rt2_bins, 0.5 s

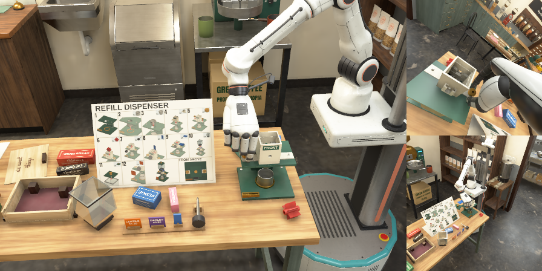R 540 346 152, 0 0 -100, -1 100 0, 15, tips 20 40 176, 23 90 178, 9 63 99, -14 58 88, -31 58 80. Base. Camera 705 1273 940, -2 -80 -61, -100 5 -3

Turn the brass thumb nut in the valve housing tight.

0 128 128 128 128 128 128 255 120 139 128 137 117 127 128 128 128 128 128 128 128 128 128 128 128 128
